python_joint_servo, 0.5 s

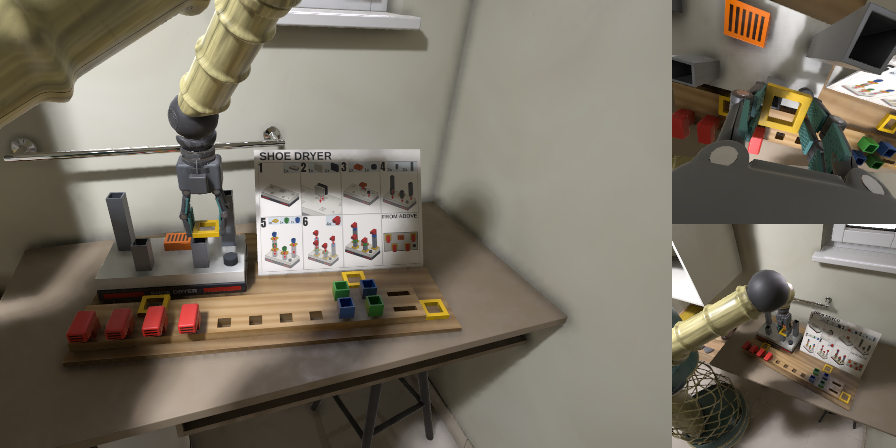R joints 121 21 37 108 -67 -46 34, 701 -89 177, 0 0 -100, 48 -88 0, 53. Torso joints 713. Camera 72 -561 633, 83 24 -51, 32 -95 6
arm.servo_j([2.116, 0.371, 0.638, 1.879, -1.168, -0.802, 0.595])
arm.gripper.move(0.053)
torso.move(0.713)

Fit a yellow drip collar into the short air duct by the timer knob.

arm.servo_j([2.102, 0.333, 0.635, 1.883, -1.172, -0.772, 0.632])
arm.gripper.move(0.046)
